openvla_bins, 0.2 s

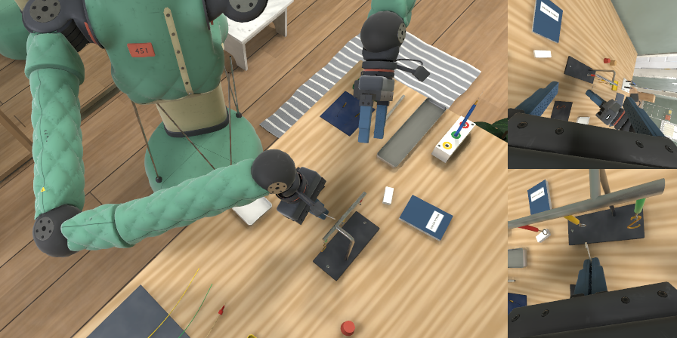R 156 101 968, 56 46 69, -51 85 -14, 2. L 252 -73 897, -5 98 19, -51 14 -85, 110. Camera 974, -7 -49 -87

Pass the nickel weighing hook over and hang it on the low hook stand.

130 129 127 128 128 128 8 128 128 128 128 128 128 255
